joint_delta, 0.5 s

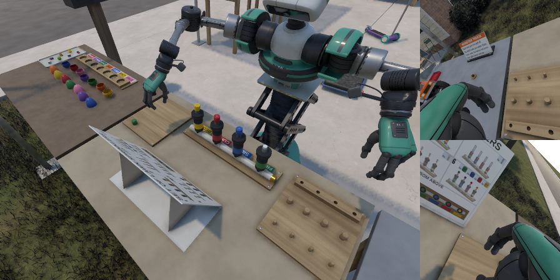R joints 123 62 -109 100 -108 63 -130, 613 -293 149, 0 -1 -100, 99 -12 0, 41, tips 15 19 125, 24 74 125, 6 75 126, -10 40 66, -22 39 59. L joints 95 95 -63 119 69 -87 57, 459 455 218, 0 0 -100, -81 -58 0, 51, tips 15 -14 124, 24 -79 125, 7 -79 126, -10 -40 66, -21 -39 59. Torso joints 180. Base. Camera 991 375 699, -48 -48 -73, -67 74 -3

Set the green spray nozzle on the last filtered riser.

R403463488294486407485499t500500500i500500500m500500500r500500500l500500500 L500500500500500500500501t500500500i500499500m500500500r500500500l500500500 B500500500
